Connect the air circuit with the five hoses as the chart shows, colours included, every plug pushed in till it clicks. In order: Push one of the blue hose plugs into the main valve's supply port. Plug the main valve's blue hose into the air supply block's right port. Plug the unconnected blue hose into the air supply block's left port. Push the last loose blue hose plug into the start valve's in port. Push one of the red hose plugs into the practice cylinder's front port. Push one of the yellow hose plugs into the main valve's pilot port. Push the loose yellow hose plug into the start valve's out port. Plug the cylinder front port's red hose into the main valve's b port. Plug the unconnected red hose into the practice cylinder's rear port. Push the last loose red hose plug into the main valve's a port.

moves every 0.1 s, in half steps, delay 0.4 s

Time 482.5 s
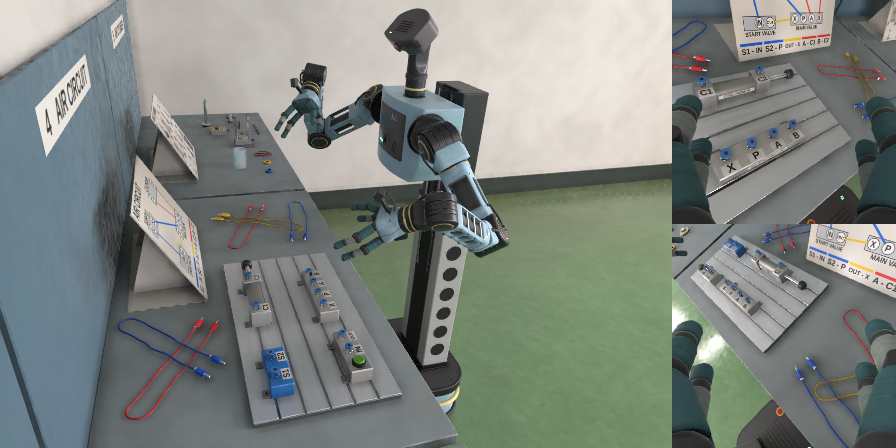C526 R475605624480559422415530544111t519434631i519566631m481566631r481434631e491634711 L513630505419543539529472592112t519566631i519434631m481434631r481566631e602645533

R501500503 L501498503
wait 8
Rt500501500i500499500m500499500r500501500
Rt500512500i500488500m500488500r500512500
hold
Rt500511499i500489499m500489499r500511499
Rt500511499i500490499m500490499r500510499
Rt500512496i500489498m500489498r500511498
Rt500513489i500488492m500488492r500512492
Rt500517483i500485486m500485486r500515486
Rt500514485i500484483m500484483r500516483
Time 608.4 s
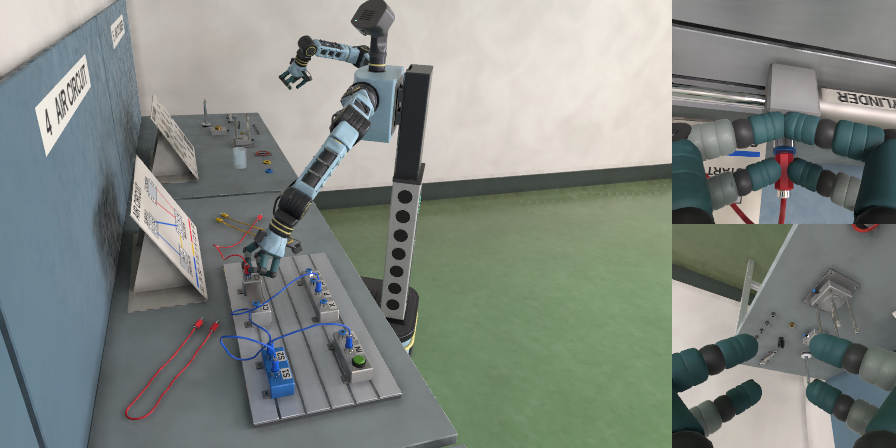C526 R454616825465587535430500429029t519477609i519523609m481523609r481477609e538584845 L452675523452584474547500412000t519505606i519495606m481491607r481510607e514593596

hold
hold
hold
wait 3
Lt500496496i500508493m500510492r500490492
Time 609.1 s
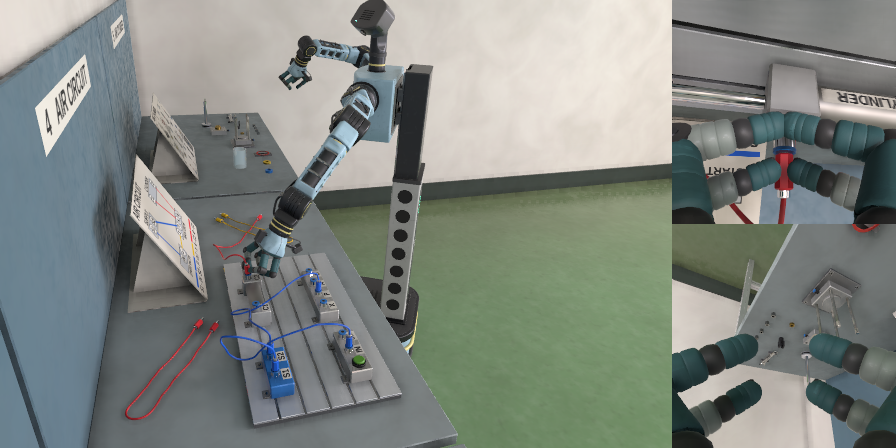C526 R454616825465587535430500429029t519477609i519523609m481523609r481477609e538584845 L452675523451583474547500412000t519505606i519495606m481491607r481510607e514594596

Lt500505500i500497499m500501498r500499498
Lt500511503i500489503m500493502r500507502
Lt500512503i500488503m500491502r500508502
Li500490503m500490503r500509503
Lm500494502r500505502
Li500496501m500498500r500501500
L504496501m500501500
L509474504
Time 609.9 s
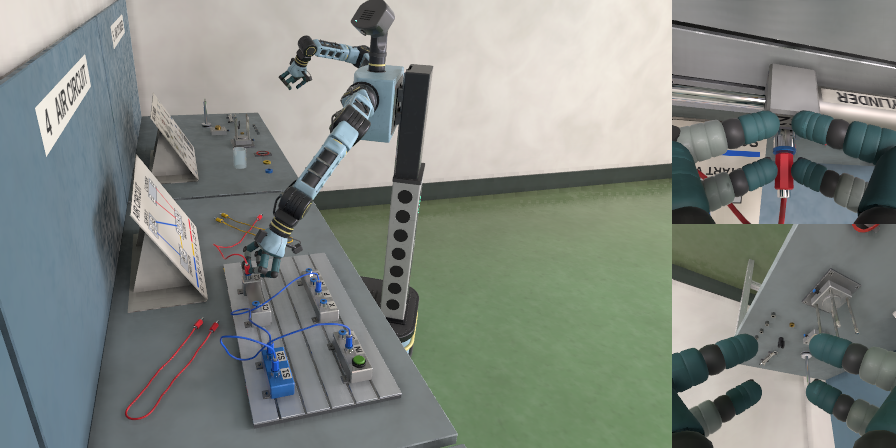C526 R454616825465587535430500429029t519477609i519523609m481523609r481477609e538584845 L452674523451583474547500412013t519516609i519487607m481485608r481516608e514594596

L516448508
L529416514
L537394520499500502500
L541388525
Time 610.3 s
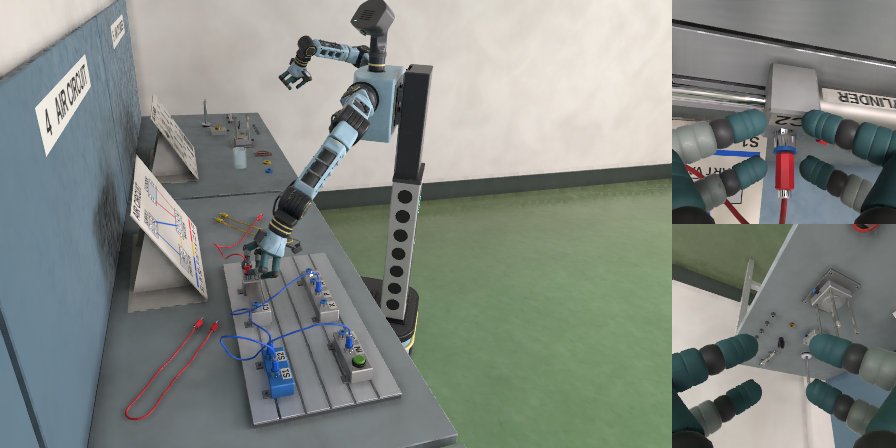C526 R454616825465587535430500429029t519477609i519523609m481523609r481477609e538584846 L452674523452584474547500412020t519518609i519482609m481481609r481518609e514593596

L539394524
L527424518i500501500
hold
hold
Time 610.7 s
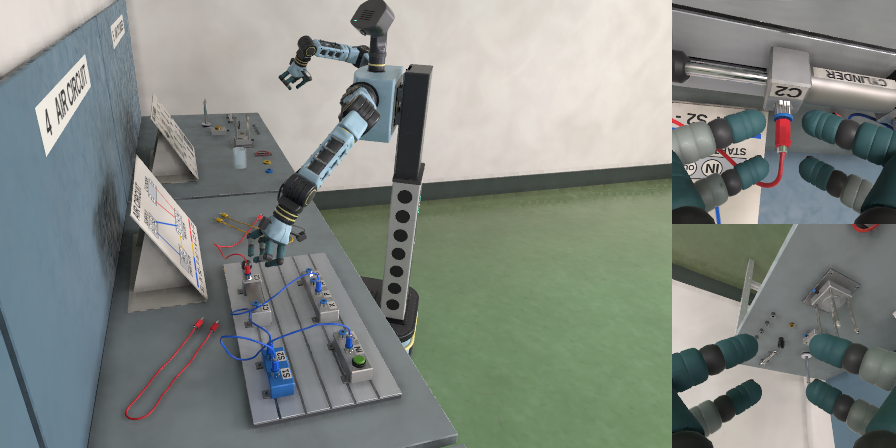C526 R454616825465587535430500429029t519477609i519523609m481523609r481477609e538584846 L457661525452583473548499412021t519518609i519481609m481482609r481518609e525580597

hold
hold
hold
L502496504502498501500
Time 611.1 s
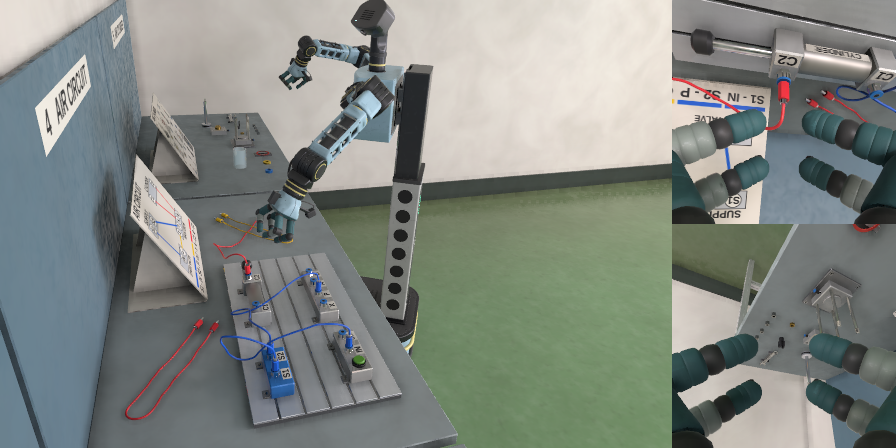C526 R454616826465587535430500429029t519477609i519523609m481523609r481477609e538584845 L461650528451583473547499412020t519518609i519482609m481482609r481518609e529574599

L489492517508494506500
L462486539523484516500
L427478574542472528500e485480504
L394468612567460537500e474470509
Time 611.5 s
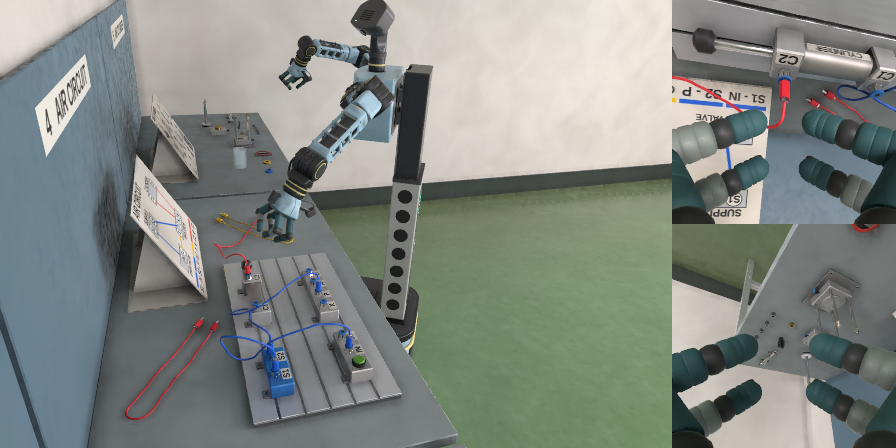C526 R454616825465587535430500429029t519477609i519523609m481523609r481477609e538584845 L460650528451583474547500412020t519518609i519482609m481482609r481518609e529574599

L370462651590448541500e462460513
L356458690613438539500e453458517
L354460720633432531500e446458519
L364466741648428517500e438462521
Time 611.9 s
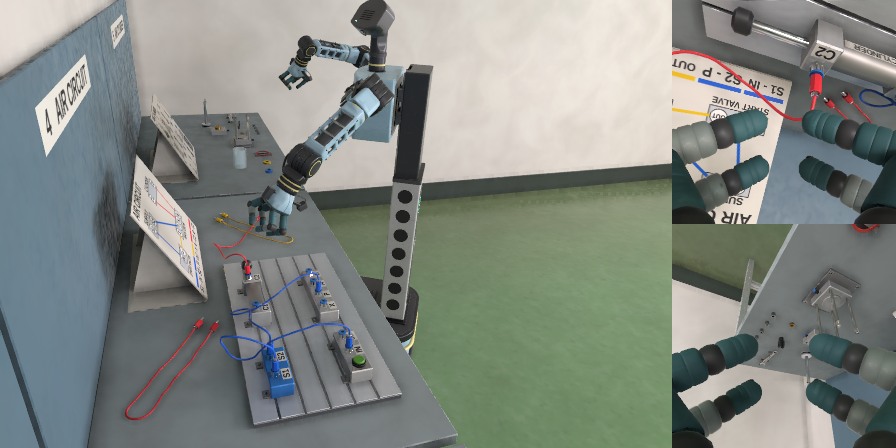C526 R454616825465587535430500429029t519477609i519523609m481523609r481477609e538584845 L453647535446582481556518419020t519518609i519482609m481482609r481518609e528572599

L381476747656428501500e432468522
L406488742657430484500e430476523
L432500724650434473500e431484524
L456508696634442464500e438490521
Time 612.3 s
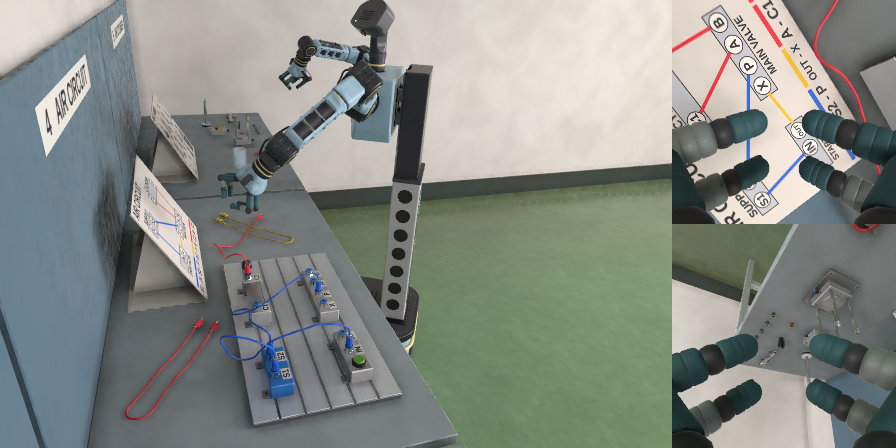C526 R454616825465587535430500429029t519477609i519523609m481523609r481477609e538584845 L425640572430570512568571483020t519518609i519482609m481482609r481518609e518563603

L474512661611452463500e447496518
L488514619584464467500e458500513
L496510574555476479500e472502510
L501506539529488488500e485502504
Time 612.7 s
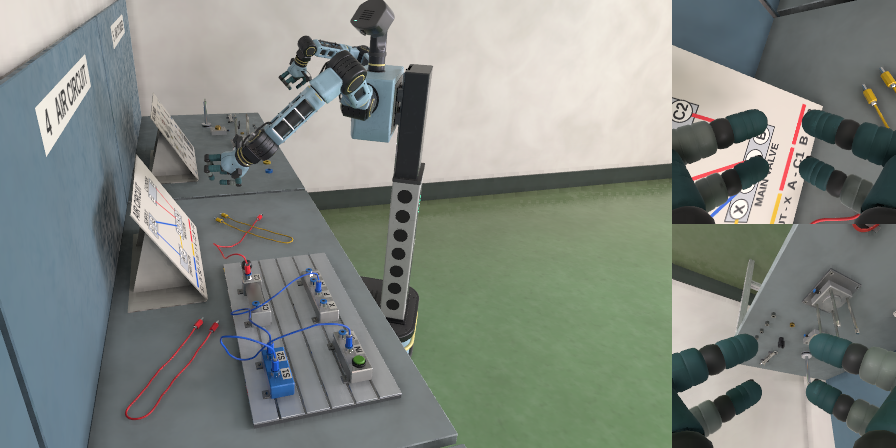C526 R454616825465587535430500429029t519477609i519523609m481523609r481477609e538584846 L412639607427558537566548558020t519518609i519482609m481482609r481518609e510559606

hold
hold
hold
hold
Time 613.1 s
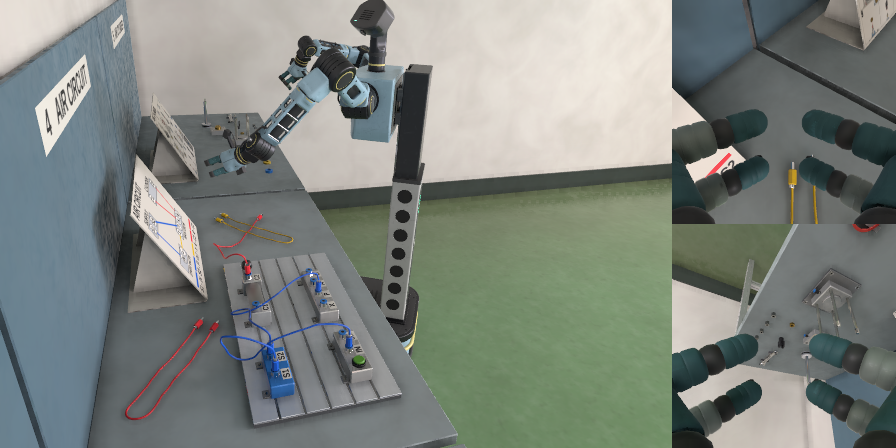C526 R454616826465587535430500429029t519477609i519523609m481523609r481477609e538584846 L409641627428550547555502583020t519518609i519482609m481482609r481518609e502558609

L503526499
L503556499
L503590499
L501610498
L503620499
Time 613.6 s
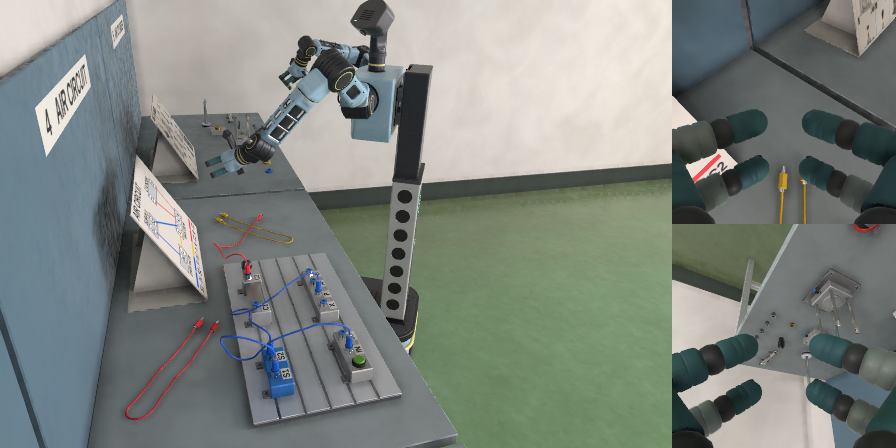C526 R454616826465587535430500429029t519477609i519523609m481523609r481477609e538584846 L409642628428550548555500583020t519518609i519482609m481482609r481518609e501559609

L503620499
L504606501
L504584501
L504552501
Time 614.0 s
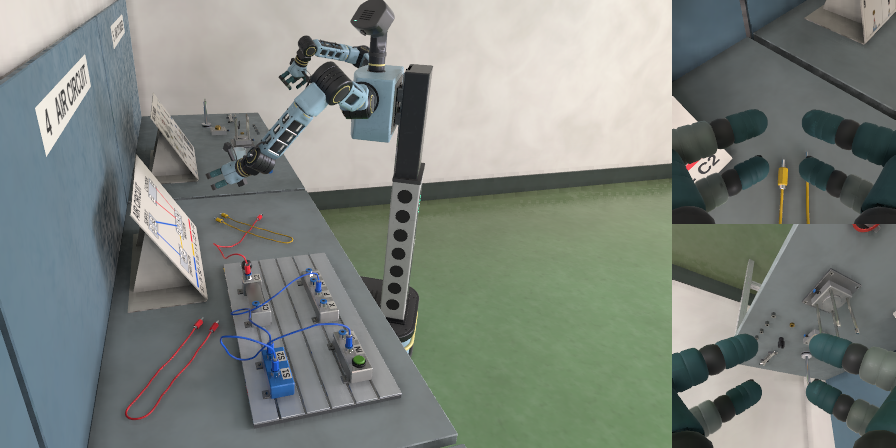C526 R454616826465587535430500429029t519477609i519523609m481523609r481477609e538584846 L409654627428550548556500583020t519518609i519482609m481482609r481518609e500569604

hold
hold
hold
L502498501
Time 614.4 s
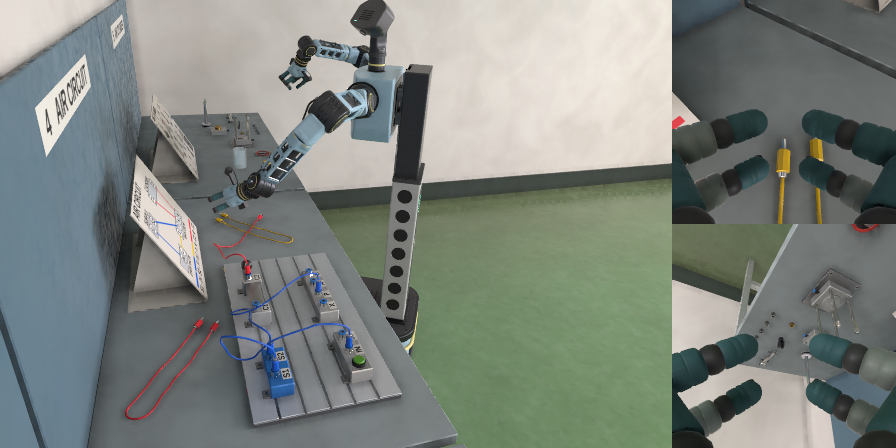C526 R454616825465587535430500429029t519477609i519523609m481523609r481477609e538584846 L409674628428550548556500583020t519518609i519482609m481482609r481518609e499590599

hold
hold
L493512510500504500500t500502500i500498500m500498500r500502500
L486526514500508500500
L483542515i500498500
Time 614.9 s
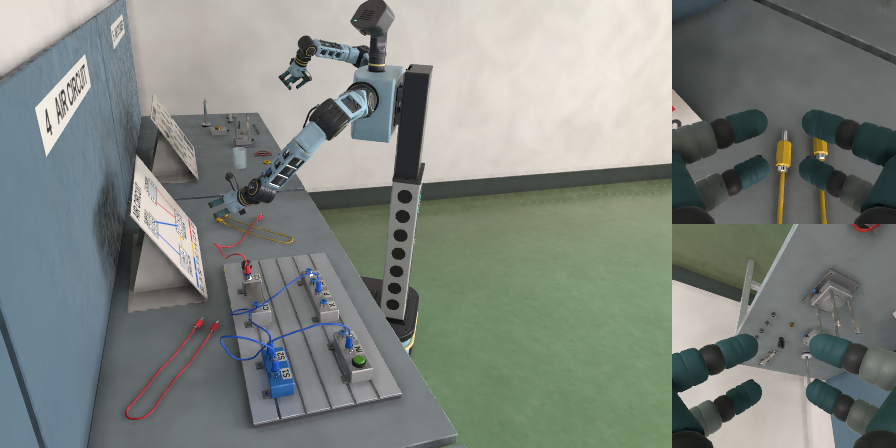C526 R454616825465587535430500429029t519477609i519523609m481523609r481477609e538584846 L409676627428550548555500583020t519518609i519482609m481482609r481518609e500591599

L486546507500504500500
L491542503
L495534504
L499520504
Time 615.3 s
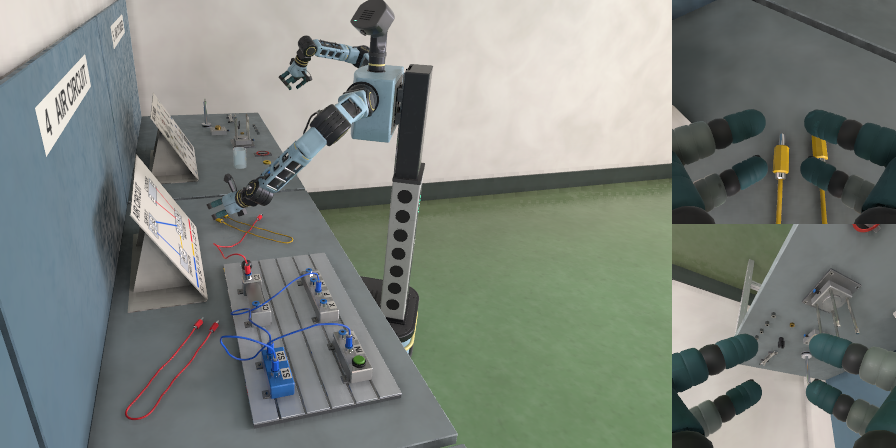C526 R454616826465587535430500429029t519477609i519523609m481523609r481477609e538584846 L408678629429550550558500582023t519520609i519481609m481481609r481520609e500595599

hold
hold
Lt500495500i500505500m500505500r500495500
Lm500505500
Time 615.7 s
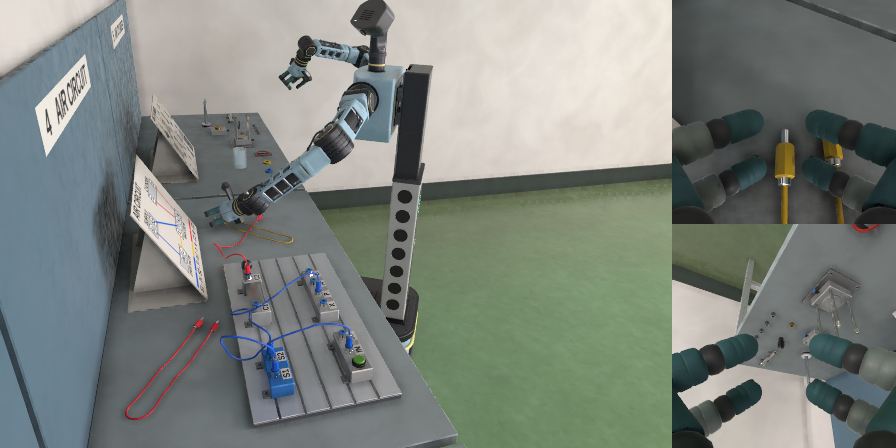C526 R454616825465587535430500429029t519477609i519523609m481523609r481477609e538584846 L405686630430550551559500581024t519520609i519480609m481481609r481520609e503609600

Lt500495500i500505500
Lt500495500i500505500m500505501r500496501
Lt500495500i500505500r500496501
Lt500495500i500505500m500504501r500496501
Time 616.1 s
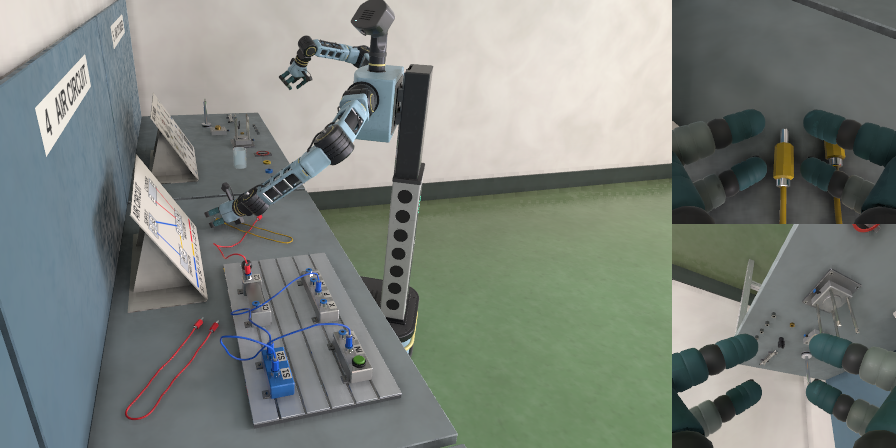C526 R454616826465587535430500429029t519477609i519523609m481523609r481477609e538584846 L406686630430550551559500581017t519517609i519483609m481483609r481517609e503609600

Lt500495500i500505500m500500501r500499500
Lt500495500i500505500m500499500r500501500
Lt500495500i500505500
Lt500495500i500505500
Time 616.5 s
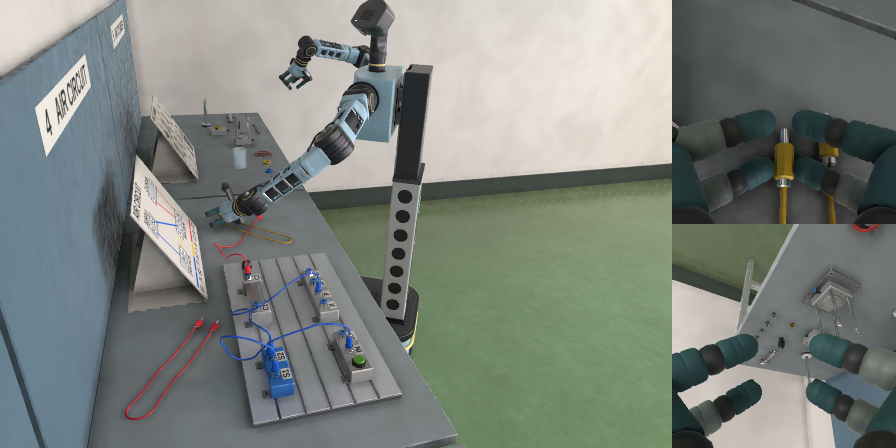C526 R454616826465587535430500429029t519477609i519523609m481523609r481477609e538584846 L406686630430550551559500581007t519511609i519488609m481486609r481514609e503609600

Lt500495500i500505500
Lt500494499i500506499
Li500507498
Lt500496496i500506495m500504498r500496498
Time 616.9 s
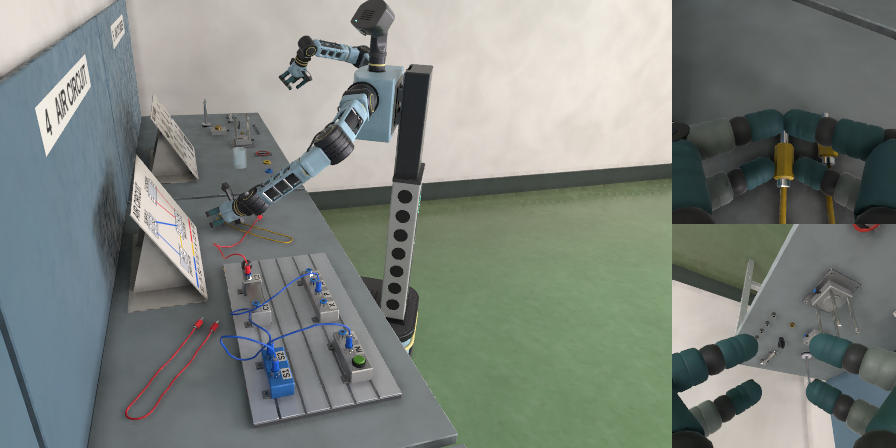C526 R454616826465587535430500429029t519477609i519523609m481523609r481477609e538584846 L405686630430550551559500581000t519506610i519493610m481486609r481514609e503609600

Lt500492492i500512489m500510494r500490494
Lt500489489i500517484m500515490r500485490
Lt500488489i500518483m500515489r500485489
L503502499t500489490i500517484
hold
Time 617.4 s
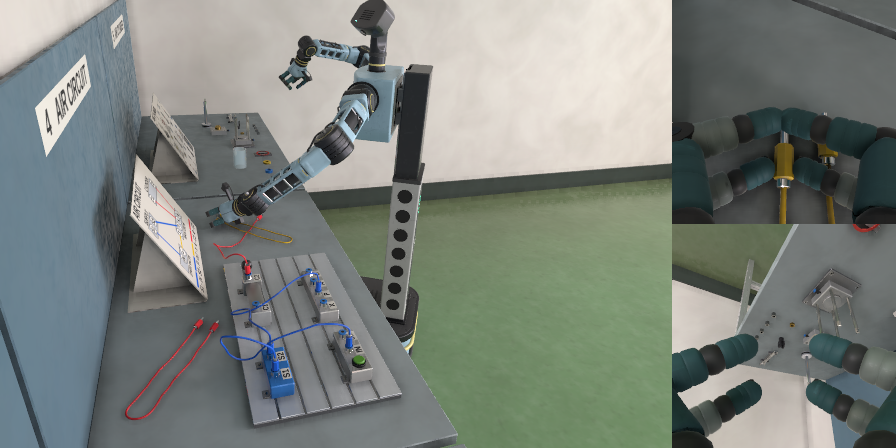C526 R454616826465587535430500429029t519477609i519523609m481523609r481477609e538584846 L405686630430550551559500581000t519504611i519493612m481487608r481513608e503609600

hold
hold
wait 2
L504480498
L506456494
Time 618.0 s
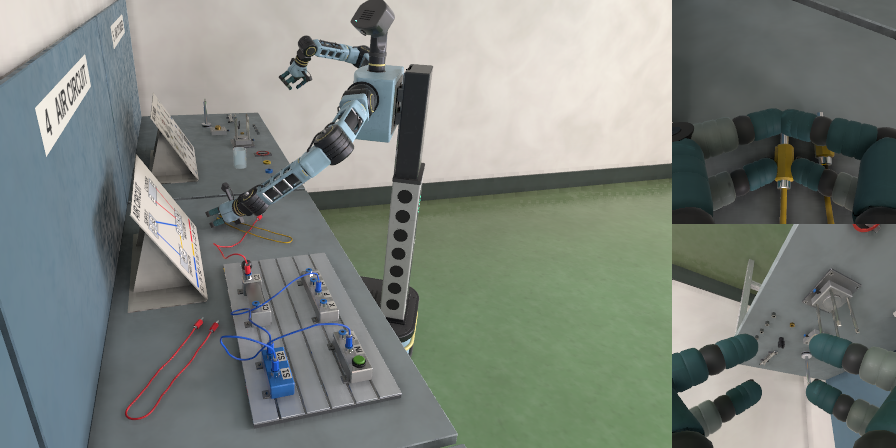C526 R454616826465587535430500429029t519477609i519523609m481523609r481477609e538584846 L405686630430550551559500581000t519503610i519494610m481489608r481512608e503610600

L508418491500504500500
L513396487498508499500
L522382474495510497500
L531380458494512494500
L541386438491518492500
L550398428491524489500
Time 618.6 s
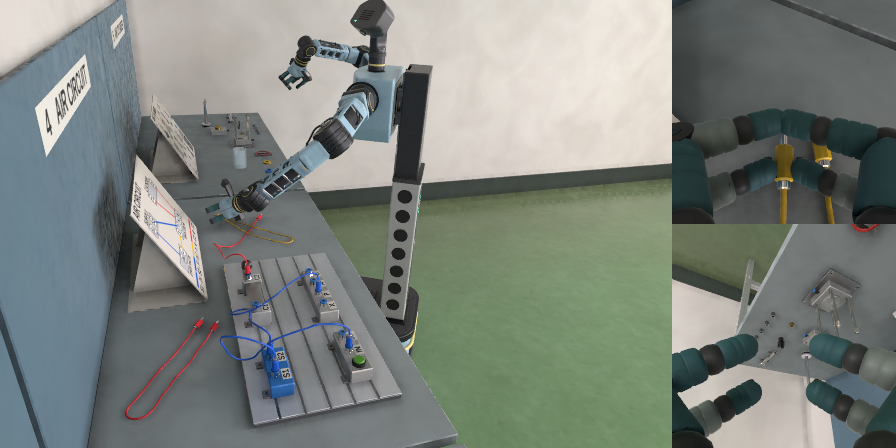C526 R454616825465587535430500429029t519477609i519523609m481523609r481477609e538584845 L406678629430550551559500581000t519503610i519494610m481489608r481512608e500594599

L555416421487530487500
L554434426486532486500
L540458447491524489500
L523478472m500513490
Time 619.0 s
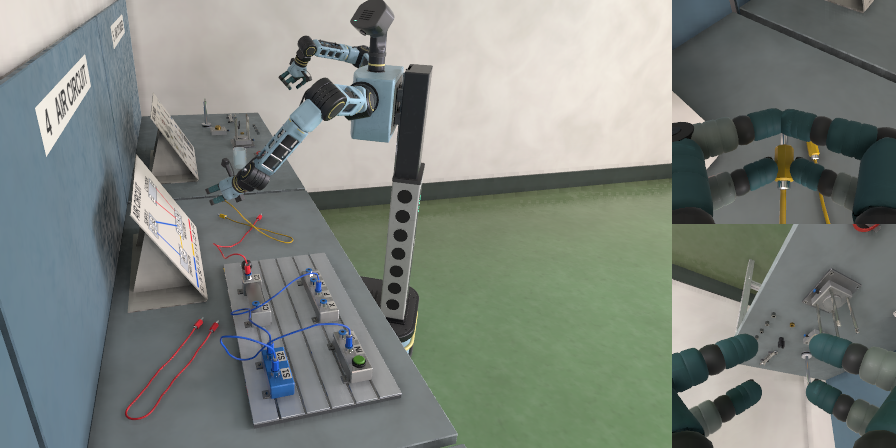C526 R454616826465587535430500429029t519477609i519523609m481523609r481477609e538584846 L411659622436555554565501576000t519503610i519494610m481489608r481511608e496570605

hold
hold
Lr500487490
L502498501
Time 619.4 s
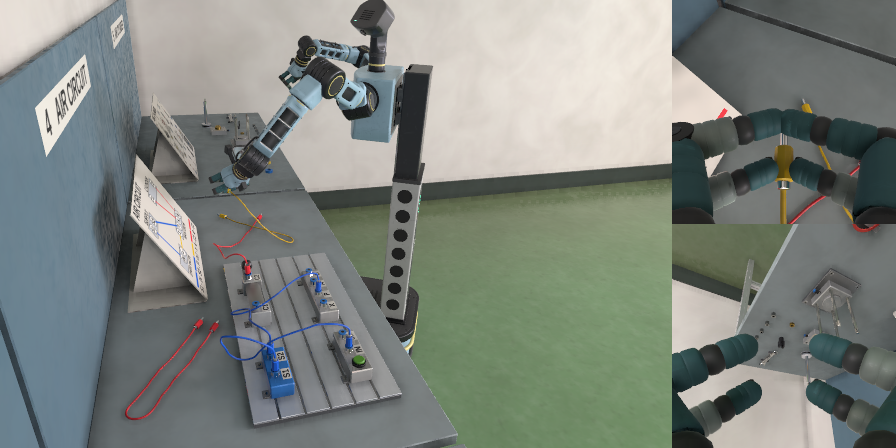C526 R454616825465587535430500429029t519477609i519523609m481523609r481477609e538584846 L419649611449563559576500565000t519503610i519494610m481489608r481511608e495563609

B500501501
B501508509
B502521524
B502536541
B503548553
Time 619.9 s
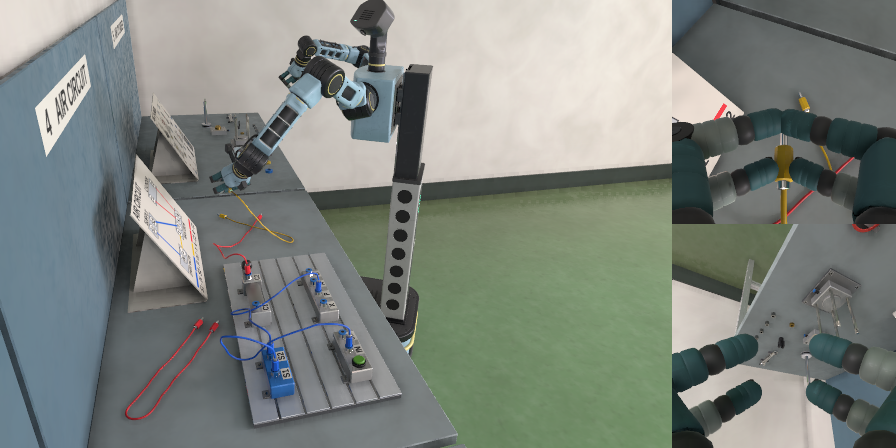C526 R454616825465587535430500429029t519477609i519523609m481523609r481477609e538584845 L420649610450563560577500564000t519503610i519494610m481489608r481511608e495563609

B503554560
B503553560
B502547553
B502536541
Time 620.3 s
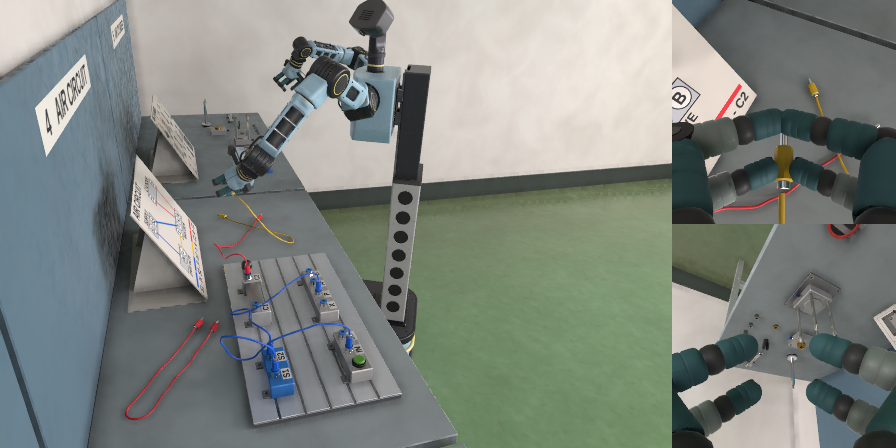C526 R446617814462587532434499425029t519477609i519523609m481523609r481477609e528584837 L424648597447563556573501569000t519503610i519494610m481489608r481511608e499563599

B501521525
hold
hold
L501496507499500498500
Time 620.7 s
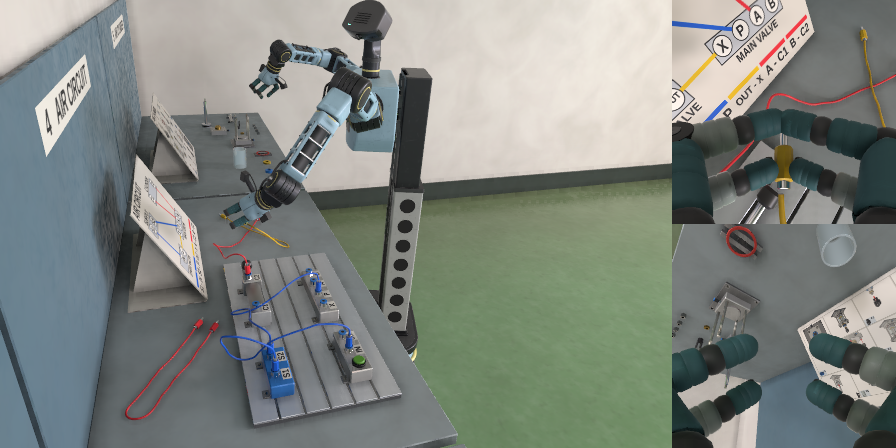C526 R425616770458587527447500415029t519477609i519523609m481523609r481477609e503584811 L440650553438563547560499580000t519503610i519494610m481489608r481511608e514563571

hold
hold
hold
L503498500
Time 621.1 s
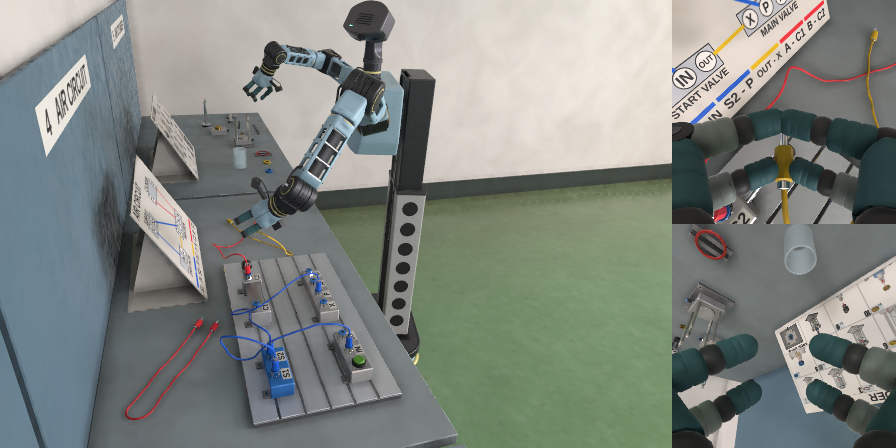C526 R422616762457587524451500413029t519477609i519523609m481523609r481477609e498584803 L446648545436563544557500582000t519503610i519494610m481489608r481511608e519563564

hold
hold
hold
hold
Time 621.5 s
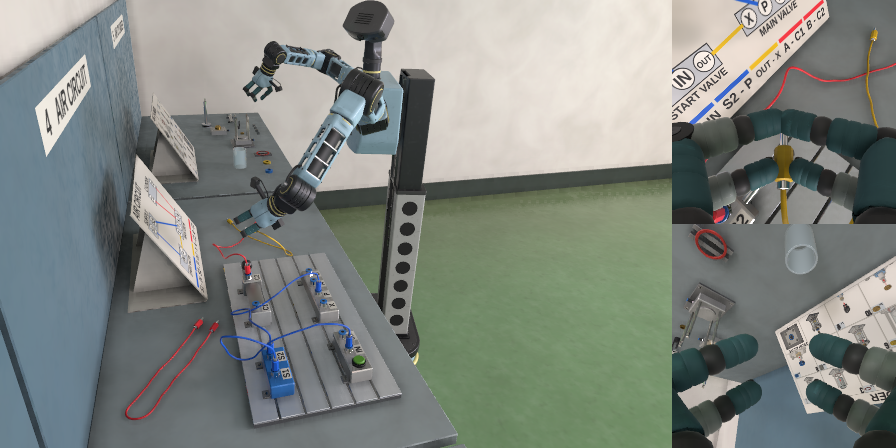C526 R422616761457587524451500413029t519477609i519523609m481523609r481477609e497584803 L446649544436563544557499582000t519503610i519494610m481489608r481511608e518563564

hold
hold
L525488483495512494500
L549478465490524488500
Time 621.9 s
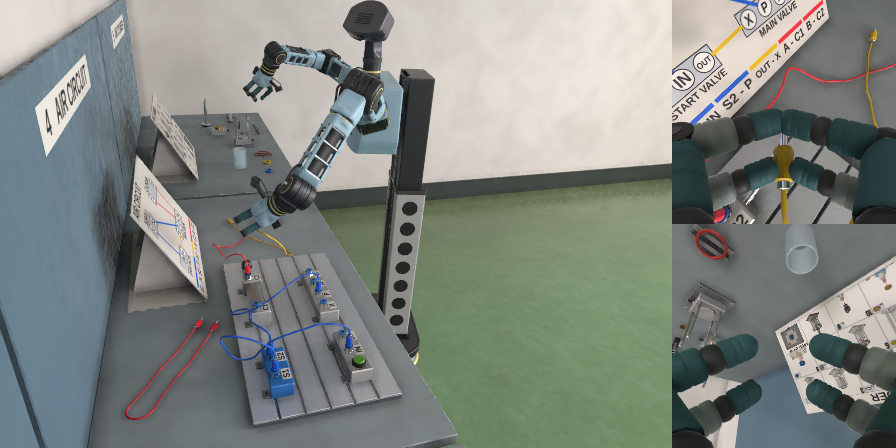C526 R422616762457587524451500413029t519477609i519523609m481523609r481477609e497584803 L446649545436563544557500582000t519503610i519494610m481489608r481511608e518563564

L568474450484536482500
L572478446483540480500
L571484447480542480500
L569488451479542481500
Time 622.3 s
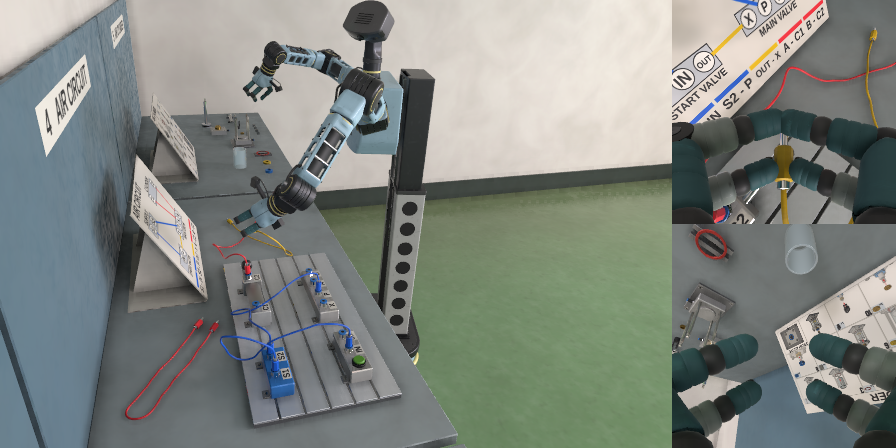C526 R422616762457587524451500413029t519477609i519523609m481523609r481477609e497584803 L447649544437564545558500582000t519503610i519494610m481489608r481511608e518563564

L566494454477542483500
L564496458478542484500
L560500459477542486500
L557504462475542487500
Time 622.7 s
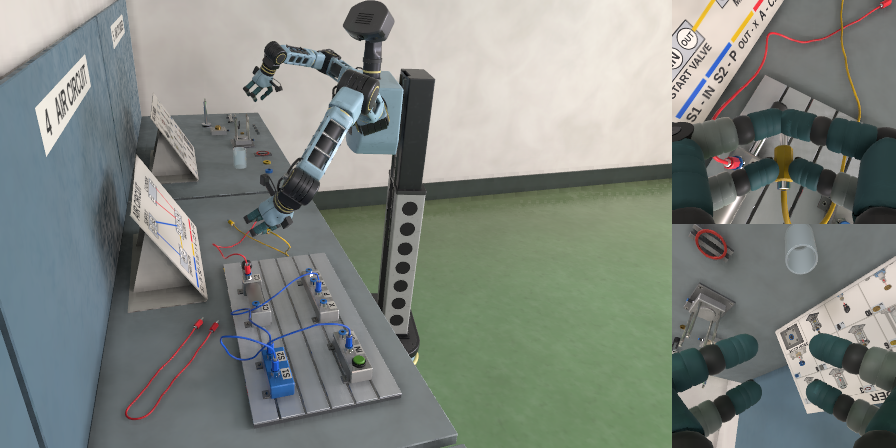C526 R422616761457587524451500413029t519477609i519523609m481523609r481477609e497584803 L460645534457575550576500565000t519503610i519494610m481489608r481511608e515564564

L554506464474542488500
L552506466474542488500
L551508467472542489500
L549510468472542492500
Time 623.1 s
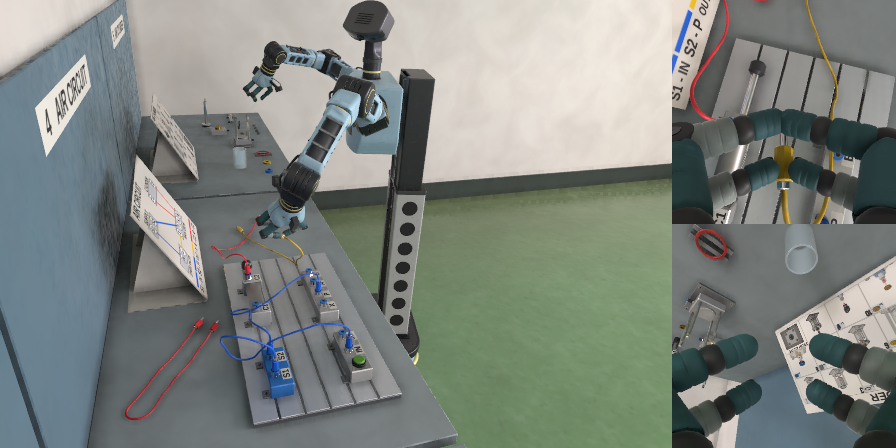C526 R422616761457587524451500413029t519477609i519523609m481523609r481477609e497584803 L470645527475584548589500545000t519503610i519494610m481489607r481511608e513567564

L546512471472542495500
L545510472472542498500
L543510473472542498500
L540512473472542501500
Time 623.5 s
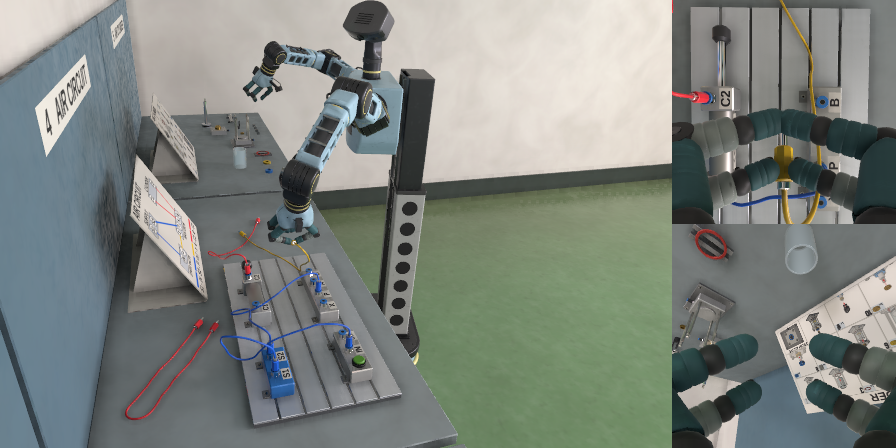C526 R422616761457587524451500413029t519477609i519523609m481523609r481477609e497584803 L478646521490591540597500525000t519503610i519494610m481489607r481511608e512567564

L539514474472542501500
L534514476473542502500
L533514477473540505500
L531514478474540507500
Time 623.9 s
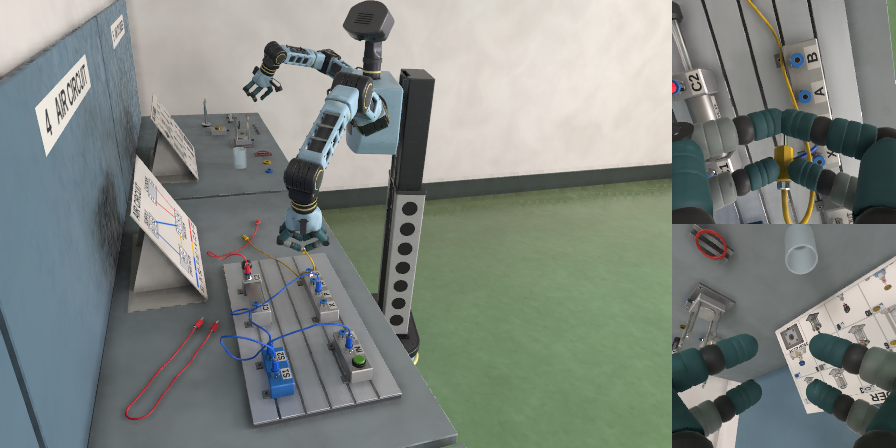C526 R422616761457587524451500413029t519477609i519523609m481523609r481477609e497584803 L486649516499597526600501501000t519503610i519494610m481490607r481511608e513563566

L530516480472540508500
L527516479474542509500
L526516481475542511500
L524516482476542512500
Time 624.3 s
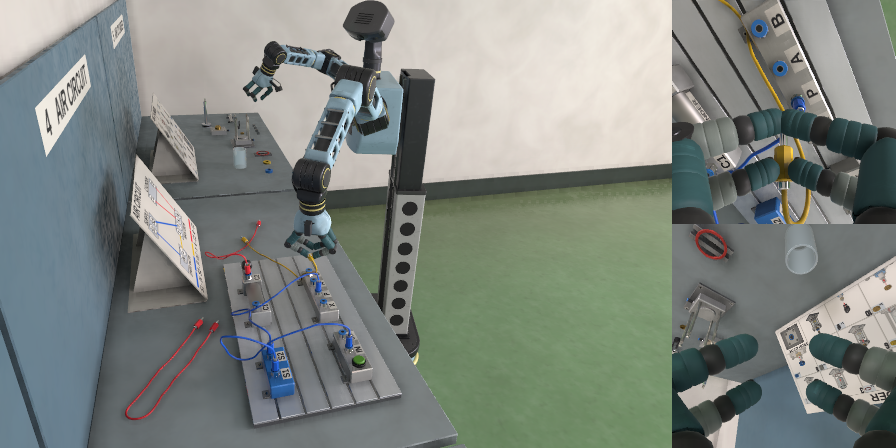C526 R422616761457587524451500413029t519477609i519523609m481523609r481477609e497584803 L492652510502600508597500474000t519503610i519494610m481490607r481510607e516558568

L521516485476540515500
L518516484477540517500
L517518486477540517500
L517518486479540518500
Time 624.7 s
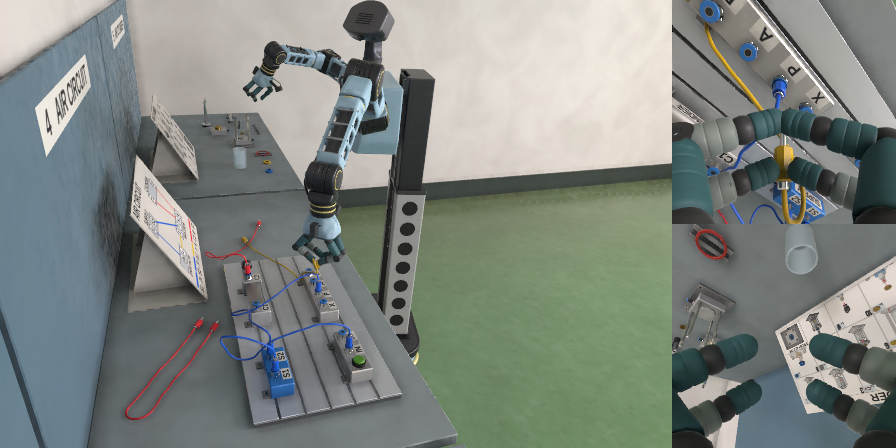C526 R422616762457587524451500413029t519477609i519523609m481523609r481477609e497584803 L496655506496600494587500451000t519503610i519494610m481490607r481510607e522556568

L514518485480540520500
L512518487481542521500
L509518489484542522500
L508518491486540523500
